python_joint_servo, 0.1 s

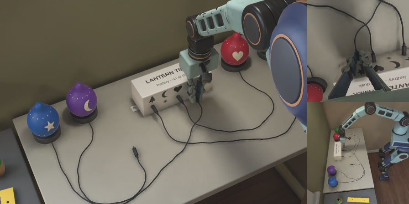R joints -12 64 0 68 0 44 -4, 651 135 48, 6 1 -100, -28 96 0, 10. Torso joints 375. Base. Camera -324 402 1133, 66 -9 -74, -18 -98 -3
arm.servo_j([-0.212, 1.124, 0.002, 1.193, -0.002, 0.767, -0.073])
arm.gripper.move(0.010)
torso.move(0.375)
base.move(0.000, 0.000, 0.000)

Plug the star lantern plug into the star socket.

arm.servo_j([-0.211, 1.130, 0.003, 1.180, -0.002, 0.774, -0.074])
arm.gripper.move(0.000)
